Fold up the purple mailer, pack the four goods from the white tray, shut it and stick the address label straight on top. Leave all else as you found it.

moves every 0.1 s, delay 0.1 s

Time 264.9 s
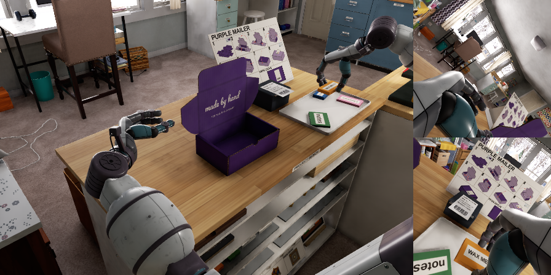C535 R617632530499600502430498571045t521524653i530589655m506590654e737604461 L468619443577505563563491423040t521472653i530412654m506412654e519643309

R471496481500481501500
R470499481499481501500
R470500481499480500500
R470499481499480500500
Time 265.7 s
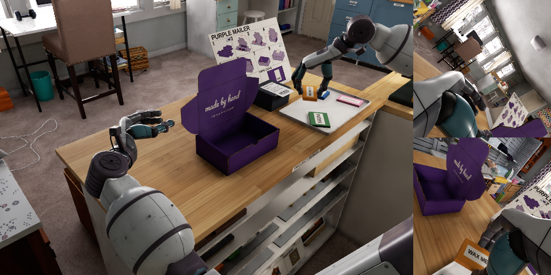C535 R590630513498600501402498517045t521524653i530589655m506590654e718608471 L468619443577505563563491423040t521472653i530412654m506412654e519643309

R471500481499480500500
R471500481499481500500
R470500481500481500500
R470499481500481500500
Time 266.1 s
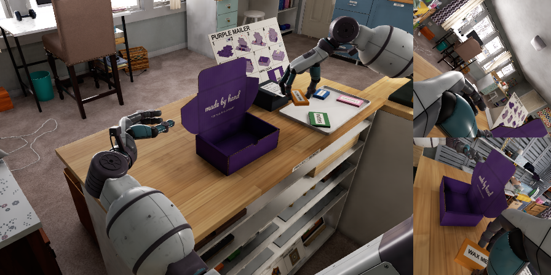C535 R578630504499600500401499488045t521524653i530589655m506590654e704611476 L468619443577505563563491423040t521472653i530412654m506412654e519643309

R470500481499481500500
R470500480499481501500
R467500478500481501500
R463500476500481500500
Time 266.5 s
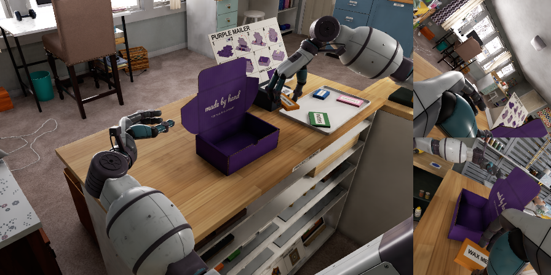C535 R565630496498600500408498460045t521524653i530589655m506590654e688614478 L468619443577505563563491423040t521472653i530412654m506412654e519643309

R458500472500484500500
R454500469500487500500
R454501467500491500500
R454500467500493500500
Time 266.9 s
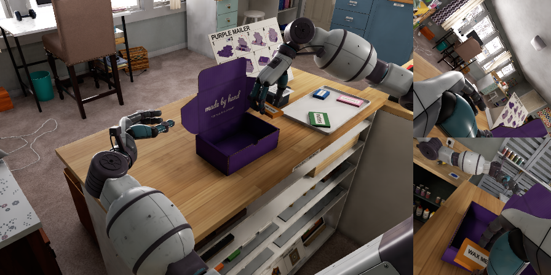C535 R546630482499600499418498443045t521524653i530589655m506590654e667616479 L468619443577505563563491423040t521472653i530412654m506412654e519643309

R455500467500494500500
R456503468500495500500
R464517474500496500500
R474533481500497501500
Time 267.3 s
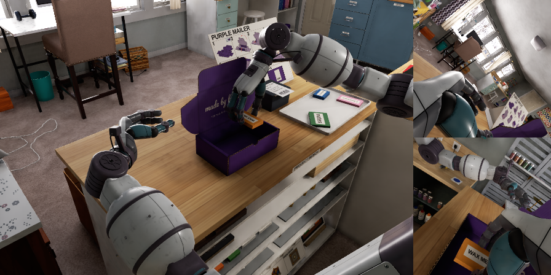C535 R528633469500600499423499436045t521524653i530589655m506590654e649618476 L468619443577505563563491423040t521472653i530412654m506412654e519643309

R487547491
R497551498
R502542501500500501500
R502529500
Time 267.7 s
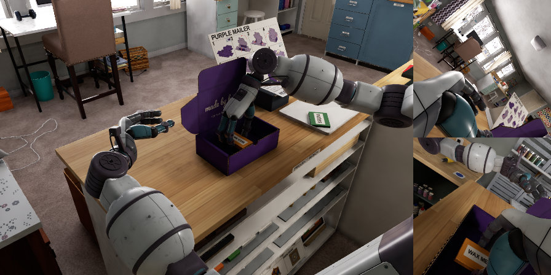C535 R524653467499600499424498435045t521524653i530589655m506590654e649625470 L468619443577505563563491423040t521472653i530412654m506412654e519643309

R500514500
hold
hold
hold
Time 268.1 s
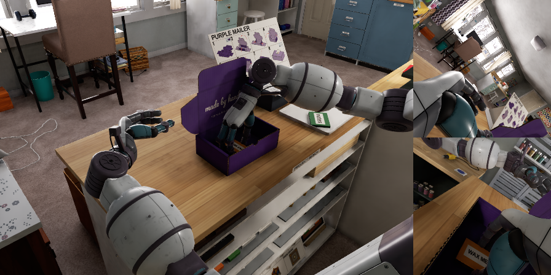C535 R524656467499600499424498435045t521524653i530589655m506590654e650626469 L468619443577505563563491423040t521472653i530412654m506412654e519643309

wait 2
R500500500t500506499i500496499m500498499
Rt501500500i500499500m500499500
Rt500499500i500501500m500501500
hold
Rt499500500i500501500m500502500
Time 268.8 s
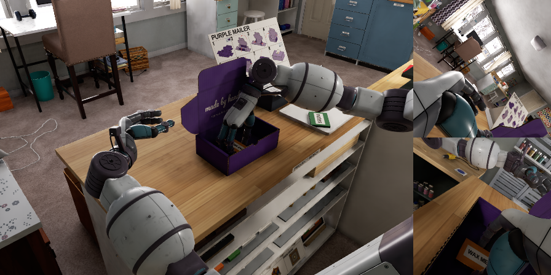C535 R524657467499600499424498435048t522522653i530590655m506591654e650626469 L468619443577505563563491423040t521472653i530412654m506412654e519643309

Rt500499500i500501500
Rt500495500i500506500m500505500
Rt500495500i500507500m500506500
Rt500497500i500505500
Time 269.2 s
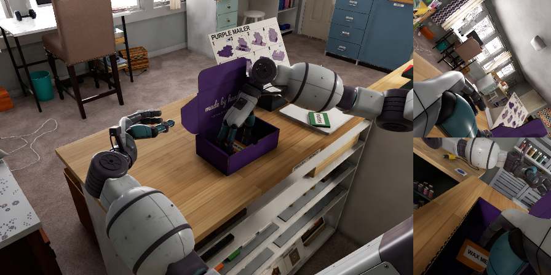C535 R524656467499600499424498435055t521519653i530595655m506595654e650626469 L468619443577505563563491423040t521472653i530412654m506412654e519643309

hold
hold
hold
R500488500
R500465500
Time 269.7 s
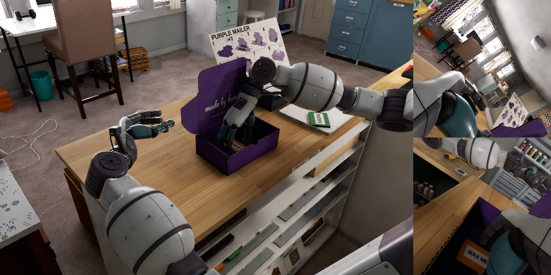C535 R524656467499600499424498435060t521517653i530598655m506598654e650625469 L468619443577505563563491423040t521472653i530412654m506412654e519643309

R503449502t500498500i500503500m500503500
R508448505500501500500t500494500i500507500m500506500
R520462512500502499500t500491500i500509500m500509500
R534479522499504499500t500489500i500510500m500510500
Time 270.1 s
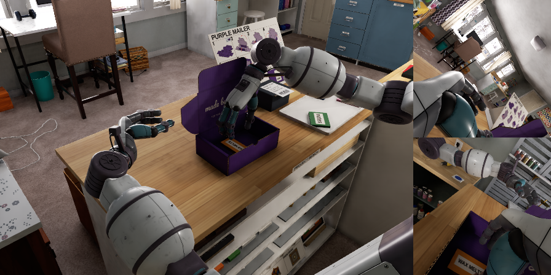C535 R526638468498600499424498436065t521515654i530601655m506601654e649620474 L468619443577505563563491423040t521472653i530412654m506412654e519643309

R544493529499505500500t500489500i500510500m500511500
R549498532499505500500t500489500i500511500m500511500
R548498531500505500500t500492500m500508500
R547499530500506499500
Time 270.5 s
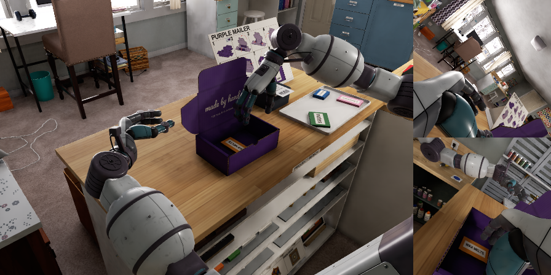C535 R545632481498600499419498441097t521500654i530617655m506617655e670617478 L468619443577505563563491423040t521472653i530412654m506412654e519643309

R546500530500508499500
R546500530500510499500
R547500531500513499500
R547500531500515500500
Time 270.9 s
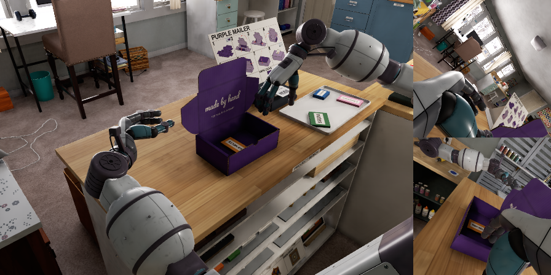C535 R563632492498600499413498451101t521497654i530618655m506619654e685615478 L467619443577505563563491423040t521472653i530412654m506412654e519643309

R546501531500517500500
R546501531500518500500
R546501531500518500500
R546501531500517500500
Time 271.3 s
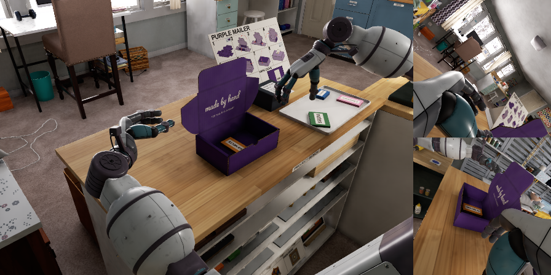C535 R585632507498600500403498477101t521497654i530618655m506619654e712608474 L468619443577505563563491423040t521472653i530412654m506412654e519643309

R546501531500517499500
R546501531500517499500e539483487
R546501531500517500500
R546501531500518500500
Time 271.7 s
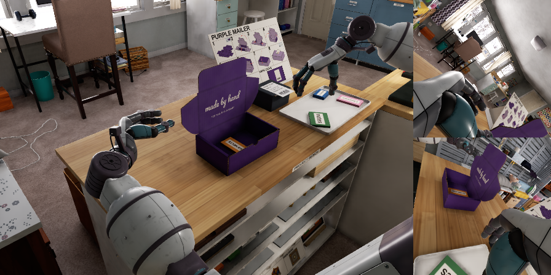C535 R605633521498600499400498502101t521497654i530618655m506619654e730601469 L468619443577505563563492423040t521472653i530412654m506412654e519643309

R546501531501518499500
R546501531501517499500
R546501531500517500500
R546501531500518500500
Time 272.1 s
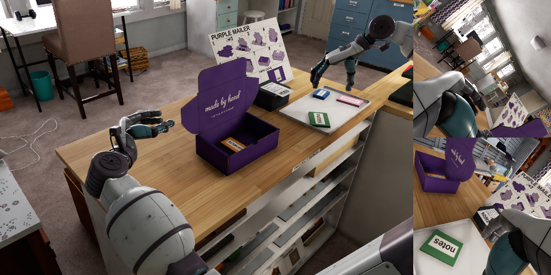C535 R625633535498600500404498528101t521497654i530618655m506619654e743591464 L468619443577505563563491423040t521472653i530412654m506412654e519643309

R546501531501518499500
R546501531501517499500
R542507528500516499500
R535519523500514499500
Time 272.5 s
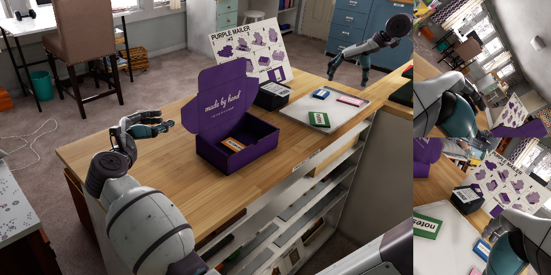C535 R644633548498600501415498552101t521497654i530618655m506619654e751587458 L468619443577505563563491423040t521472653i530412654m506412654e519643309

R523522515501509499500
R510513507501504499500
hold
R499500499
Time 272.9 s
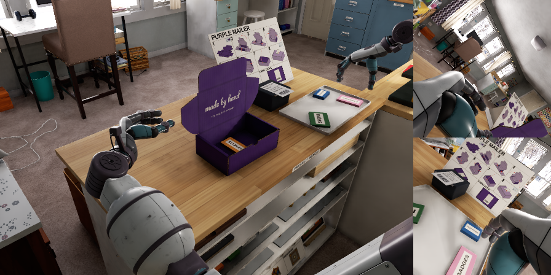C535 R652640554498600501421498562101t521497654i530618655m506619654e752590456 L468619443577505563563491423040t521472653i530412654m506412654e519643309

hold
hold
R496516493500501500500t500499500i500502500m500501500
R492531488
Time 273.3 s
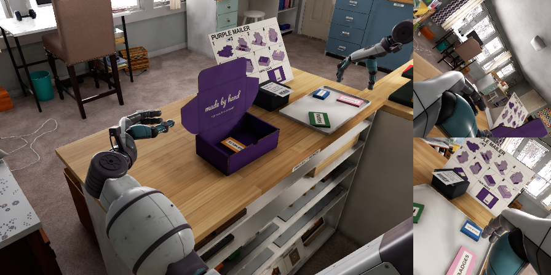C535 R652640553499600501421499561101t521497654i530618655m506619654e752590456 L468619443577505563563491423040t521472653i530412654m506412654e519643309

R493537489
R496531495
R499523498
R500513499
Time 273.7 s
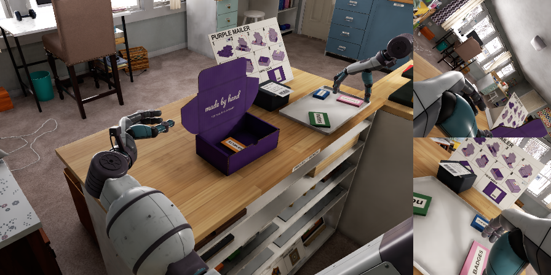C535 R650654549499600501422498562105t521495653i530620655m506620655e750597453 L468619443577505563563491423040t521472653i530412654m506412654e519643309

R501510499t501501500
hold
Rt502501500
hold
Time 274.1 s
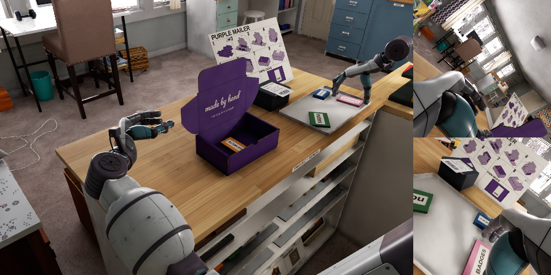C535 R649655549501600500422501562105t520495653i530620655m506620654e750596454 L467619443577505563563491423040t521472653i530412654m506412654e519643309

Rt502503500i500499500m500498500
R502503499t501503501m500499500
R501498500t501507501i499496500m500498500
R499498501t501501500i500499500m500499500
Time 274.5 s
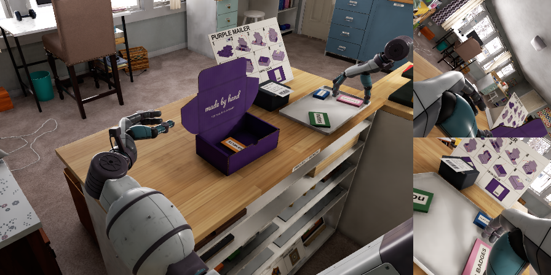C535 R650654549501600500422501562101t520497653i530619655m506619654e750596454 L468619443577505563563491423040t521472653i530412654m506412654e519643309

R497500502
R497503502
R498505502
R499506501
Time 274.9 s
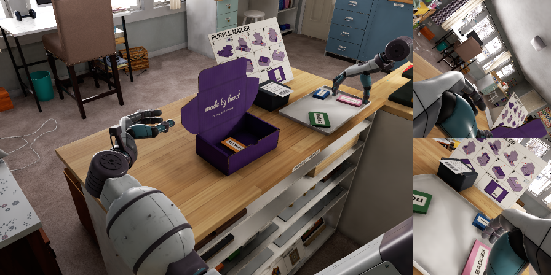C535 R649655550499600501422499562100t521498653i530618655m506618654e750597454 L468619443577505563563492423040t521472653i530412654m506412654e519643309

R499505501
R499503501
hold
hold
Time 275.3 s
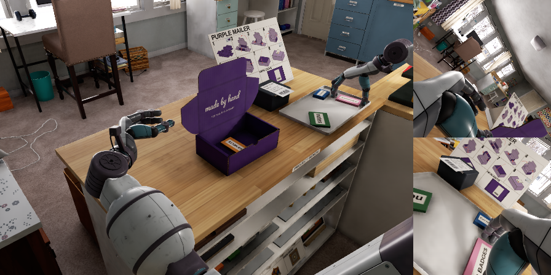C535 R648657550499600501422499562100t521498653i530618655m506618654e749598454 L468619443577505563563491423040t521472653i530412654m506412654e519643309

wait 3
Rt500503500i500499500m500498500
Rt500506500i500496500m500495500
Rt500506500m500495500
Rt500506500i500496500m500495500
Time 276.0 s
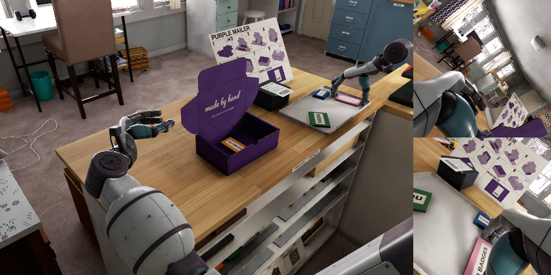C535 R648657550499600501422498562093t521502653i530616655m506615654e749598454 L468619443577505563563491423040t521472653i530412654m506412654e519643309

Rt500501500i500501500m501500500
Rt500506501i500498500m500499500
Rt500510501i500495501m500497500
Rt500513501i500492501m500495500
R500500500
R499494501
R499486501
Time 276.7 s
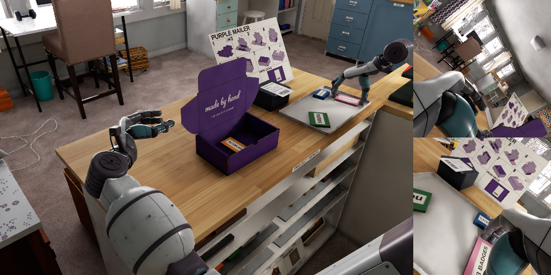C535 R648656550499600501422498562089t521504654i530614655m506614655e749598454 L468619443577505563563491423040t521472653i530412654m506412654e519643309

R499472501
R500465500
R500474500
R500491499
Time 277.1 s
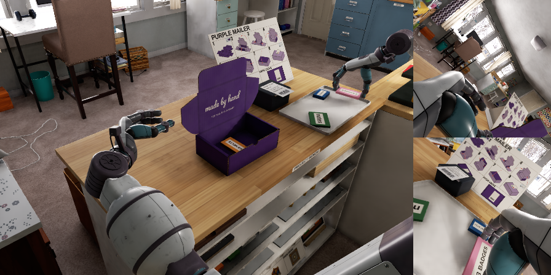C535 R648646551499600501422498562089t521504654i530614655m506614655e750593455 L468619443577505563563491423040t521472653i530412654m506412654e519643309

R500500500
hold
hold
hold
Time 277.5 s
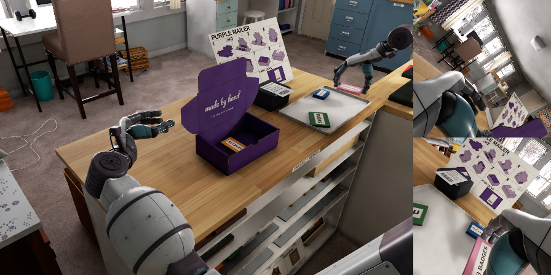C535 R648644551499600501422499562089t521504654i530614655m506614655e751592456 L468619443577505563563491423040t521472653i530412654m506412654e519643309

R489481491500492500500
R477465481500484500500
R468464475500481500500
R463478471499481500500
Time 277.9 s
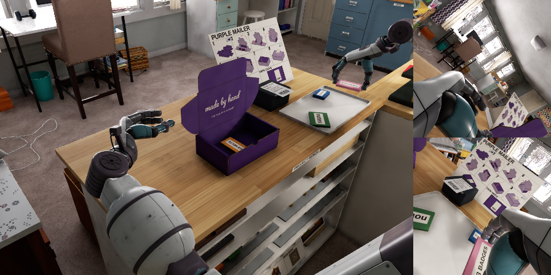C535 R642634546499600501413498550089t521504654i530614655m506614655e750587460 L468619443577505563563492423040t521472653i530412654m506412654e519643309

R458489468499481500500
R455496467499482501500e480513513
R454500466499482501500e475521513
R454501466500482500500e471523513
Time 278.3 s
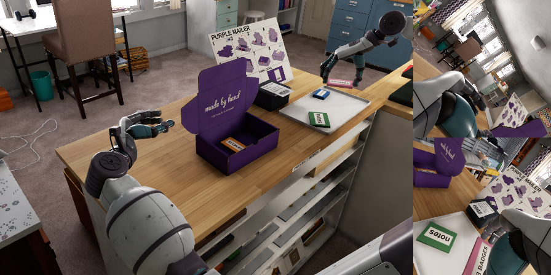C535 R624630532499600501403499525089t521504654i530614655m506614655e742591466 L468619443577505563563491423040t521472653i530412654m506412654e519643309

R454499466500483500500
R454499466499483501500
R454501466499482501500
R454500467499482501500
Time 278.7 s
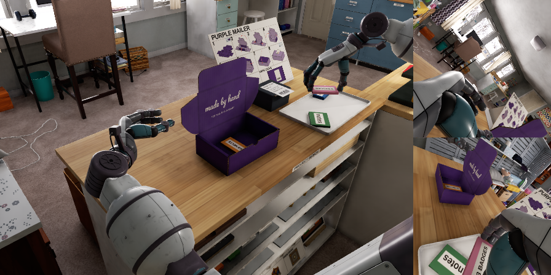C535 R605630517499600500400499499089t521504654i530614655m506614655e727601471 L468619443577505563563491423040t521472653i530412654m506412654e519643309

R455499467500483500500
R455500466500483500500
R454500466499483500500t502511500
R454500466499483500500
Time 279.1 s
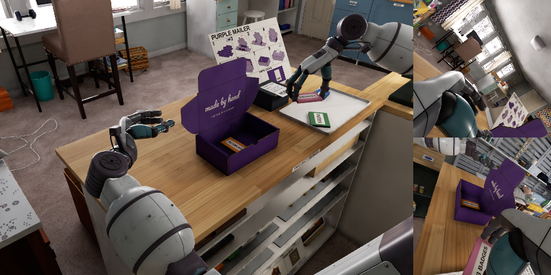C535 R585630502499600500404499473089t521504654i530614655m506614655e708609476 L468619443577505563563491423040t521472653i530412654m506412654e519643309

R455500467499484501500
R455500467500485501500
R455500467500487500500
R454500467500490500500
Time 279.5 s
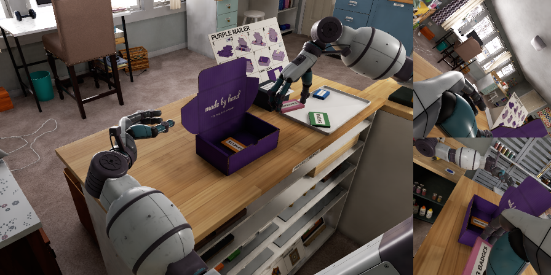C535 R566630488499600499413499451084t523507653i530612655m506612655e686614478 L468619443577505563563491423040t521472653i530412654m506412654e519643309

R454500467500493500500t499509500i500494500m500495500
R459501470500495500500t498498500i500505499m500499500
R476500482t499499500i500502499m500497500
R493500494t499501500i500499499m500495500
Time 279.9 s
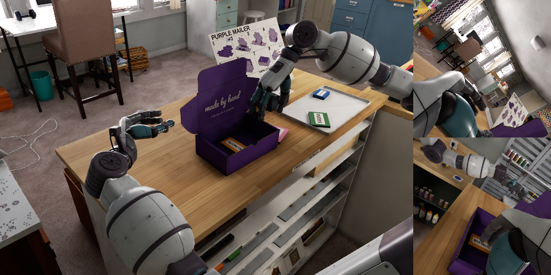C535 R548631474500600499418499442072t522516654i530609655m506608655e669617478 L467619443577505563563491423040t521472653i530412654m506412654e519643309

Ri500497500
Ri500495500m500495500
Rt500503500i500495500m500495500
Rm500495500
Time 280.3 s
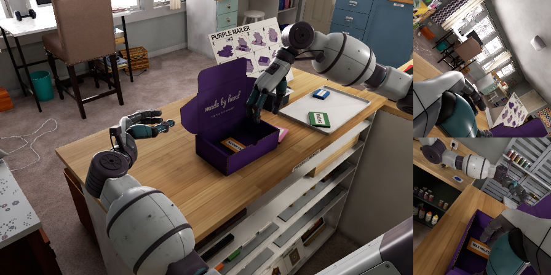C535 R548630474499600499418499443065t521518654i530605655m506602655e670617478 L468619443577505563563492423040t521472653i530412654m506412654e519643309

Ri500495500m500495500
Rt500503500i500495500m500495500
Ri500495500m500495500
Rt500504500i500495500m500495500
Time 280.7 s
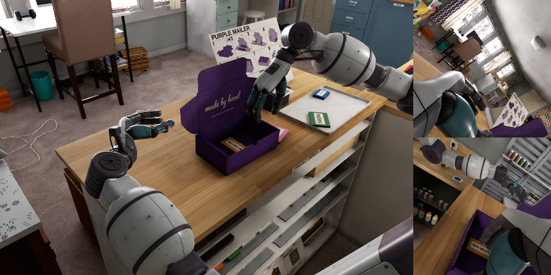C535 R547630474499600499418499443057t521520654i530599655m506596655e670617478 L468619443577505563563491423040t521472653i530412654m506412654e519643309

Rt500504500i500495500m500495500
Rt500504500i500495500m500495500
Rt500504500i500495500m500495500
Rt500505500i500495500m500495500
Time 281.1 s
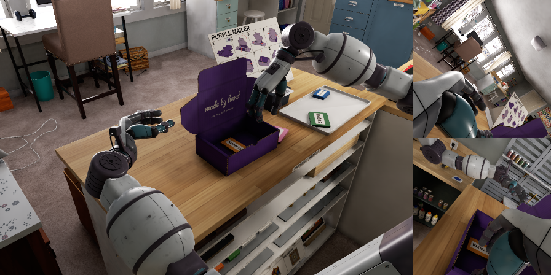C535 R547630474499600499418499443045t522525654i530592655m506589655e670617478 L468619443577505563563491423040t521472653i530412654m506412654e519643309

Rt500505500i500495500m500495500
Rt500505500i500495500m500495500
Rt500505500i500495500m500495500
Rt500506500i500495500m500495500
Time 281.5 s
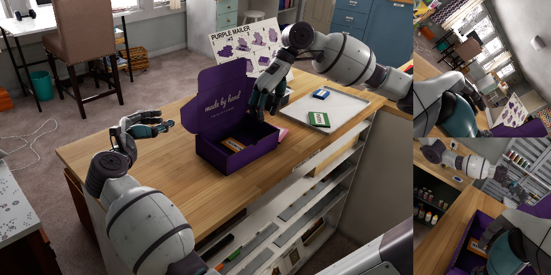C535 R548630474499600499418499443032t522531654i530586655m506582655e670617478 L468619443577505563563491423040t521472653i530412654m506412654e519643309

Rt500506500i500495500m500495500
Rt500506500i500494500m500495500
Rt500506500i500494500m500495500
Rt500506500i500494500m500495500
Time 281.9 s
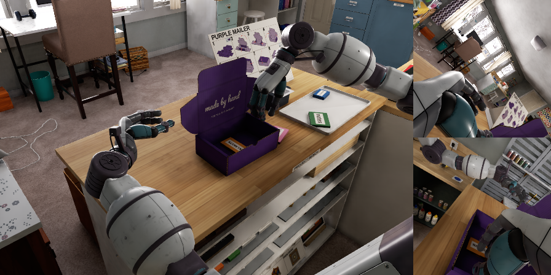C535 R548630474499600499418499443020t522537654i530580655m506577655e670617478 L468619443577505563563491423040t521472653i530412654m506412654e519643309

Rt499506500i500494500m500495500
Rt499506500i500494500m500495500
Rt500506500i500494500m500494500
Rt500506500i500494500m500495500
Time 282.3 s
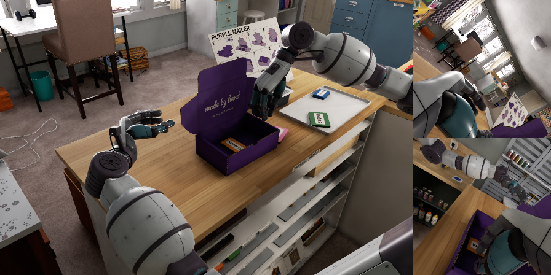C535 R548630474499600499418499443004t521546654i530571655m506569655e670617478 L468619443577505563563491423040t521472653i530412654m506412654e519643309

Rt500502500i500500501m499497500
Rt499485503i500519504m499511503
Rt499463503i500538504m499531505
Rt501452500i500544500m500552501
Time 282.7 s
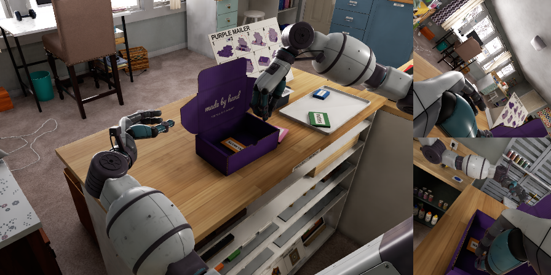C535 R548630474499600499418499443017t521540656i530581658m505573657e670617478 L468619443577505563563491423040t521472653i530412654m506412654e519643309

Rt502464498i500539495m501549497
Rt501471495m501531495
Ri500513496m500514497
hold
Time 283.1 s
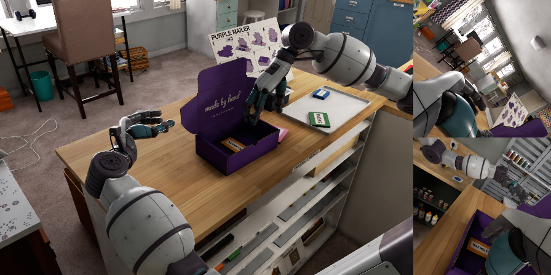C535 R548630474499600499418499443114t522492654i530625655m506628655e670617478 L468619443577505563563491423040t521472653i530412654m506412654e519643309

Rt499501500i500502499m500501499
R503500503500505500500t500506501i500499500m500496500
R509501507500513500500t500509501i500497499m500493500
R513501510500518500500t500510500i500495499m500491500
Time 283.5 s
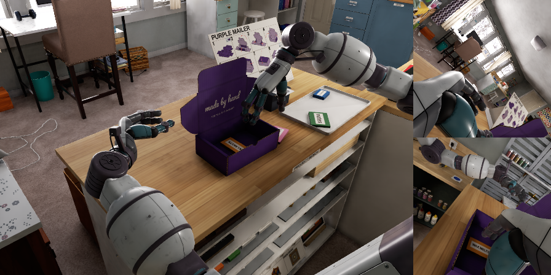C535 R548630475499600499415499447112t522492653i530621656m506628655e673618478 L467619443577505563563491423040t521472653i530412654m506412654e519643309

R515500511500519500500t500510500i500495499m500490500
R514501511500519500500t500510500i500494499m500489500
R513501512501519501500t500510500i500492500m500489500
R513502511501518501500t500505500i500490500m500489500
